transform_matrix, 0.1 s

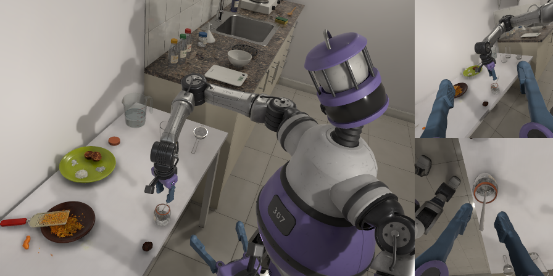R 432 -290 157, -10 -9 -99, 37 -93 4, 38. L 444 92 420, -1 -100 -7, -100 1 3, 100. Camera 733 491 1067, -39 -69 -61, -91 40 12
right matrix: 0.922 0.375 -0.100 0.432 0.367 -0.926 -0.089 -0.290 -0.126 0.045 -0.991 0.157; gripper: 0.038
left matrix: 0.032 -0.999 -0.012 0.444 -0.070 0.010 -0.998 0.092 0.997 0.032 -0.070 0.420; gripper: 0.100

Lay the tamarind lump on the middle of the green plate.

right matrix: 0.958 0.286 -0.009 0.438 0.284 -0.954 -0.091 -0.278 -0.035 0.085 -0.996 0.162; gripper: 0.042
left matrix: 0.032 -0.999 -0.012 0.445 -0.070 0.009 -0.997 0.092 0.997 0.033 -0.070 0.419
